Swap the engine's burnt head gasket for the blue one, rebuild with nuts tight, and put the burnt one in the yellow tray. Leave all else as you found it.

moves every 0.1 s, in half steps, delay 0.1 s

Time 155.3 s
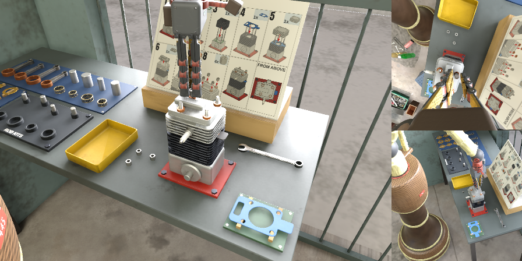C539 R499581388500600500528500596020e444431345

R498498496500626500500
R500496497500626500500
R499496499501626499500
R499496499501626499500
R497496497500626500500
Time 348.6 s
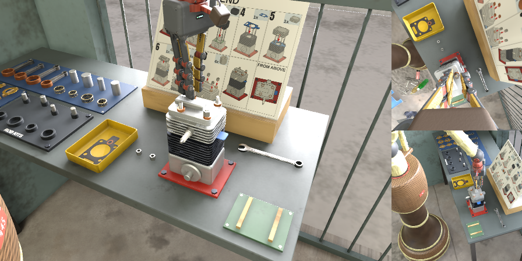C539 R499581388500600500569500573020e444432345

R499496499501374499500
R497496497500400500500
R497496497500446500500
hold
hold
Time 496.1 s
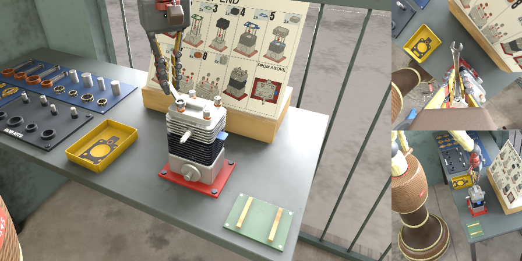C539 R487581393500600500594500534012e438430348

R500488497
R499488499
hold
hold
hold
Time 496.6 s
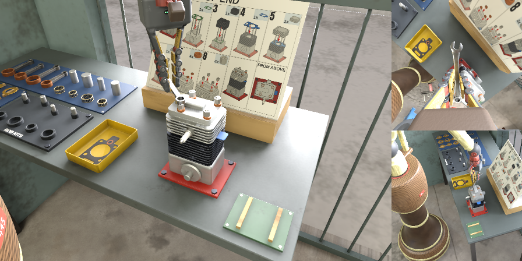C539 R487580393500600500593500535012e438429348

R498480496
R500462497
R507452498501504499500
R516460501500508500500
R543474507500516500500
R569490514499526501500
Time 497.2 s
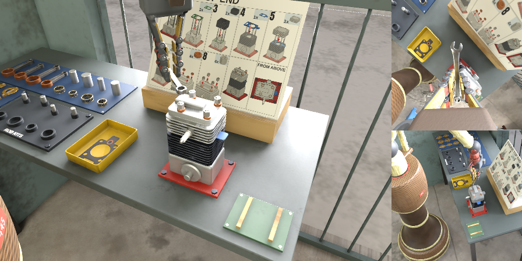C539 R489573393500600501594499533012e436425345

R587498518500532500500
R591498519500534500500
R574498514501528499500
R550500508501520499500
R523508502500512497500
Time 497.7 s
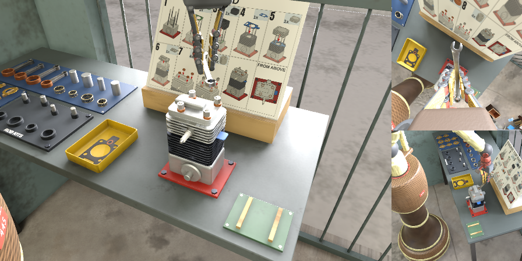C539 R510573398499600500600501507012e448434349

R508510500
R500510497
hold
hold
hold
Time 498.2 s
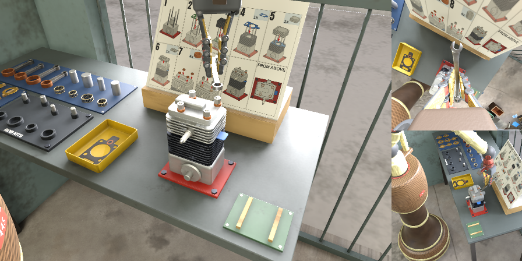C539 R512575399500600499600500504012e449436350

hold
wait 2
R499502499501502499500
R500508497
R501514496
R501512496501504501500
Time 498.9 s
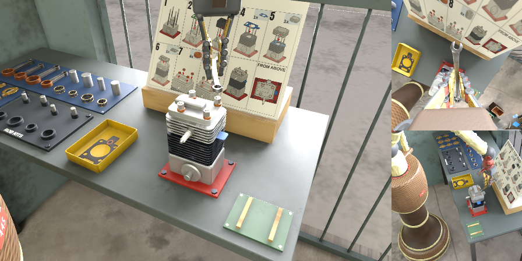C539 R512576399500600500600500503012e449436350

R498510496
R498508496
R498506496
R497504497
R497502497
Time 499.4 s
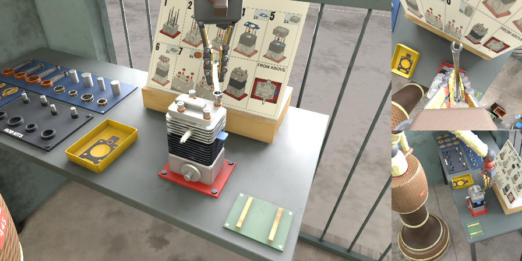C539 R512580398500600500600500501012e451438350

R499500499
R500500497
R500500497
hold
R497500497
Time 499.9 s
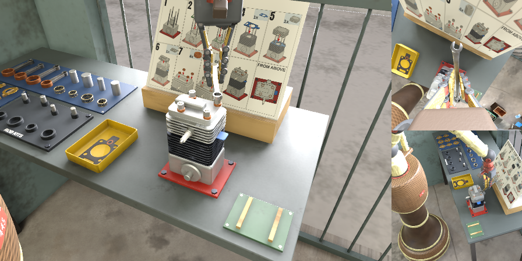C539 R512581398500600500600500501012e451439351

R497498497501500499500
hold
hold
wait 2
R499496499
R499498499
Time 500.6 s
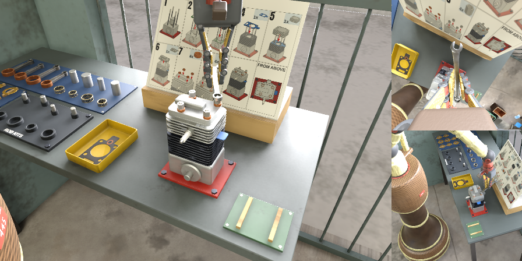C539 R512581398500600500600500501012e451439351

R499500499
R500500497500504500500
R514500497501522501500
R527498495503540500500
R534498490503550500500
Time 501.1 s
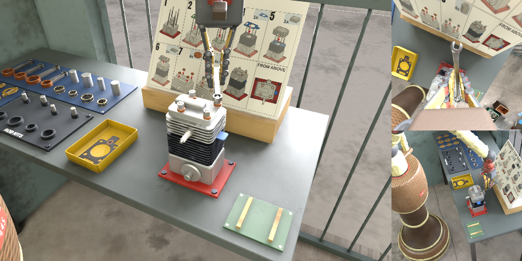C539 R514582398499600499600501493012e452440351

R535498489503550497500
R533498484501554496500
R535498480501558496500
R536498473500564497500
R535498467500566497500
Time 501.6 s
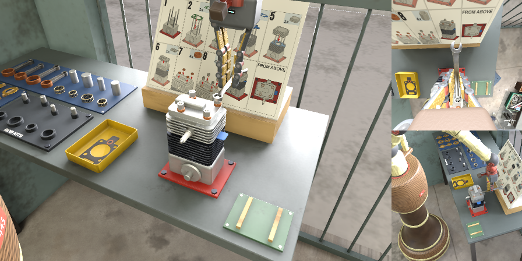C539 R521581396499600500587501450012e456443350

R531498463500568497500
R529498459498568496500
R524498457497566497500
R519498455497564497500
R514498456497558497500
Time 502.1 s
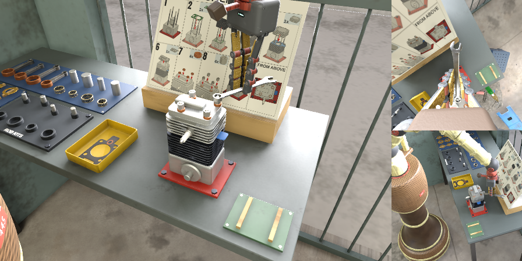C539 R528581389499600502548502412012e460443346

R508498459496552499500
R504500463496544499500
R501500466496534499500
R499500475497522500500
hold
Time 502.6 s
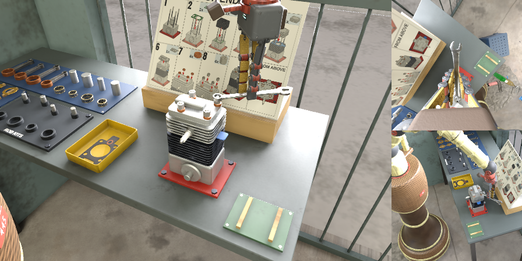C539 R530581383500600502516502401012e460442342

hold
R498500485496506502500
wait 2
R496500480496510502500
R498500476496516502500
R497500473496520502500
R497500473496522502500
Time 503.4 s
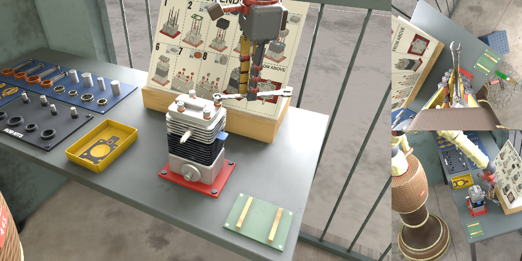C539 R530581382501600502510502400012e460441341

R495500473496522502500
R495500473496520502500
R495500473496520502500
R493500472496522502500
R493500472494522503500
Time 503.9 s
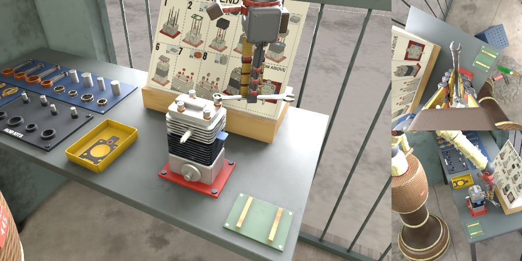C539 R530581380501600502498502400012e460441340

R492500473494522503500
R490500472496522504500
R490500472496522504500
R490500472496522504500
R489500474494522503500
